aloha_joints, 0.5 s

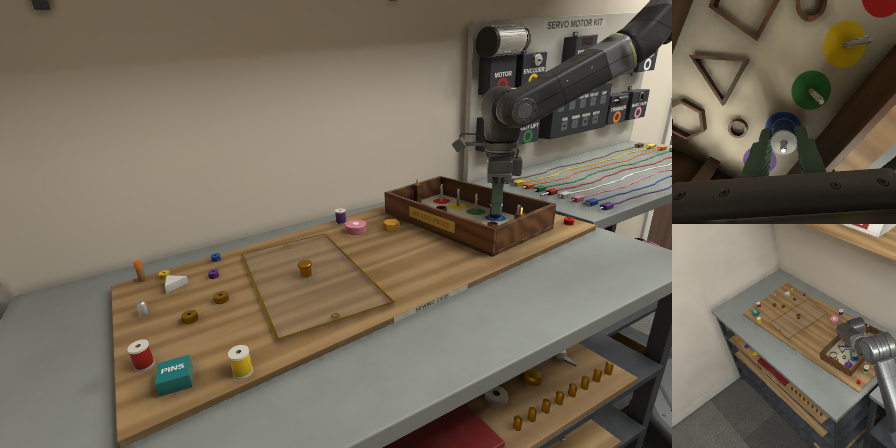R joints -19 62 53 0 65 19, 709 155 50, 0 -1 -100, 0 -100 1, 26. Torso joints 488. Base. Camera 753 1058 381, 34 -86 -38, -94 -33 -9
[-0.334, 1.087, 0.923, -0.006, 1.131, 0.336, 0.23, 0.488, 0.000, 0.000, 0.000]

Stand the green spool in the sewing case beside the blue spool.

[-0.334, 1.077, 0.921, -0.006, 1.144, 0.336, 0.37, 0.488, 0.000, 0.000, 0.000]
